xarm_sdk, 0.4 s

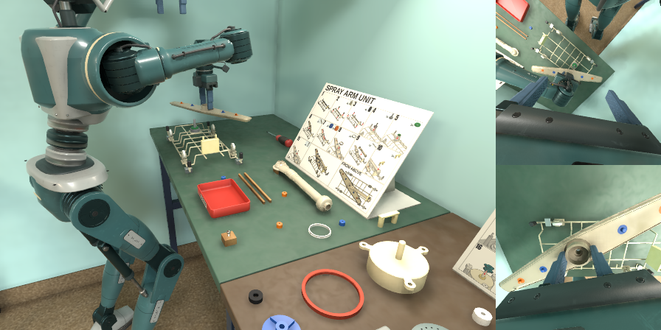R 457 -57 159, 1 -1 -100, -23 -97 0, 44. L 351 -27 493, 0 2 -100, -1 100 2, 110. Base. Camera -358 -994 466, 68 60 -42, 66 -75 0
right.set_servo_cartesian([457.0, -57.1, 158.8, 179.8, -0.6, -13.0])
right.set_gripper_position(341)
left.set_servo_cartesian([351.1, -26.7, 492.8, 179.0, -0.3, -179.2])
left.set_gripper_position(850)
base.move(0.0, 0.0, 0.0)

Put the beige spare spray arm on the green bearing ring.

right.set_servo_cartesian([437.5, -46.0, 160.4, 180.0, -0.2, -31.0])
right.set_gripper_position(264)
left.set_servo_cartesian([351.0, -26.7, 492.9, 179.0, -0.2, -179.2])
base.move(0.1, 0.0, 0.0)
